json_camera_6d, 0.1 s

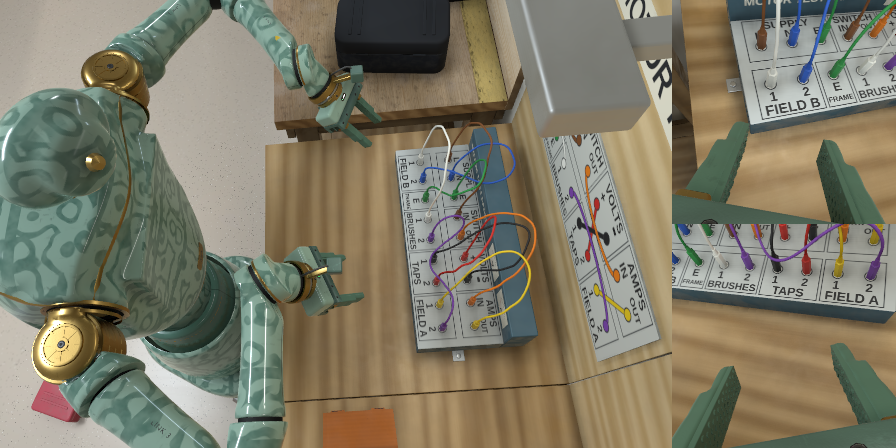R 20 100 952, 63 4 77, 41 83 -38, 70. L 73 -201 1105, 69 48 54, -35 88 -33, 53. Base. Camera 1109, -8 -39 -92
{"right": {"position": [0.020, 0.100, 0.952], "rotation": [0.657, -0.559, -0.507, 0.413, 0.828, -0.378], "gripper": 0.070}, "left": {"position": [0.073, -0.201, 1.105], "rotation": [0.635, -0.039, -0.772, -0.349, 0.877, -0.332], "gripper": 0.053}, "base": [0.000, 0.000, 0.000]}

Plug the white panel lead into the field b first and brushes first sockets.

{"right": {"position": [0.020, 0.100, 0.952], "rotation": [0.657, -0.559, -0.507, 0.412, 0.828, -0.379], "gripper": 0.070}, "left": {"position": [0.029, -0.202, 1.086], "rotation": [0.659, -0.031, -0.752, -0.340, 0.879, -0.334], "gripper": 0.071}, "base": [0.000, 0.000, 0.000]}
